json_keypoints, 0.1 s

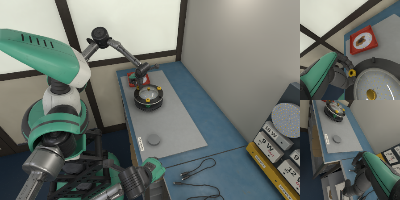R 362 -381 956, 1 0 -100, 71 70 1, 30, tips 16 16 107, 16 78 107, 6 43 74, -10 40 66, -21 39 60. L 461 237 908, 0 1 -100, 27 -96 -1, 22, tips 14 -29 124, 24 -65 125, 6 -66 125, -10 -40 66, -22 -39 60. Base. Camera 296 -664 1605, 19 72 -67, 96 -27 -1
{"right": {"points": [360.9, -381.2, 1075.7, 344.4, -398.1, 955.4, 379.7, -363.4, 955.9], "thumb": [15.5, 16.1, 107.1], "index": [15.9, 78.1, 107.4], "middle": [6.3, 43.2, 73.7], "ring": [-9.8, 40.4, 66.0], "little": [-21.5, 39.1, 59.6]}, "left": {"points": [460.6, 235.5, 1028.1, 466.5, 216.4, 907.9, 455.0, 256.7, 908.2], "thumb": [14.0, -28.6, 124.5], "index": [23.9, -65.3, 125.5], "middle": [6.2, -65.8, 125.4], "ring": [-10.0, -40.4, 65.8], "little": [-21.5, -38.7, 59.9]}, "base": [0.0, 0.0, 0.000]}

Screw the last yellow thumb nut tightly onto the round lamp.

{"right": {"points": [361.1, -381.0, 1075.6, 344.5, -398.1, 955.4, 380.0, -363.1, 955.9], "thumb": [15.6, 15.2, 108.0], "index": [15.7, 78.6, 107.6], "middle": [6.3, 43.2, 73.8], "little": [-21.3, 39.1, 59.7]}, "left": {"points": [460.4, 235.1, 1027.9, 463.7, 218.5, 907.7, 457.3, 253.6, 908.0], "thumb": [15.1, -30.0, 124.4], "index": [24.0, -60.4, 125.5], "middle": [6.3, -63.4, 124.9], "ring": [-10.0, -40.5, 65.2], "little": [-21.3, -38.6, 60.0]}, "base": [-0.1, 0.0, 0.000]}
